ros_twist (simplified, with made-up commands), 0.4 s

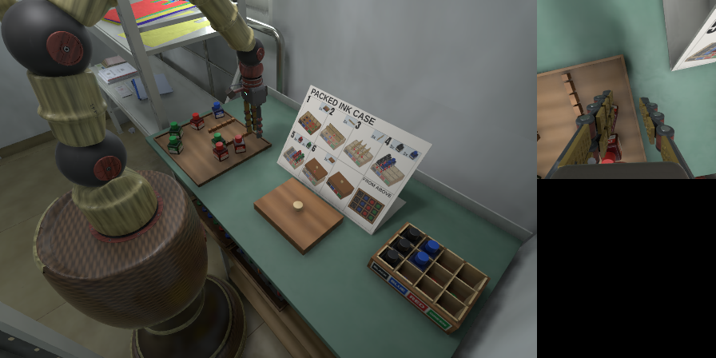R 473 263 111, 0 -2 -100, 18 -98 2, 38. Base. Camera 231 -543 715, 23 66 -72, 94 -35 -2

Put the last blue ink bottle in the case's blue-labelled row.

twist: {linear: {x: -0.065, y: 0.233, z: -0.002}, angular: {x: 0.01, y: 0.00, z: -0.05}}
gripper: {position: 0.038}
cmd_vel: {linear: {x: 0.000, y: 0.000}, angular: {z: 0.000}}
